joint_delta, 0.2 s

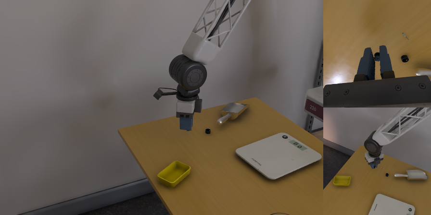R joints 1 19 27 100 0 34 37, 797 -11 63, 0 0 -100, -61 -79 0, 13. Camera 1320 921 704, -37 -80 -47, -90 43 -1

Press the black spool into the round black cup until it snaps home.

R507470513537500480400497
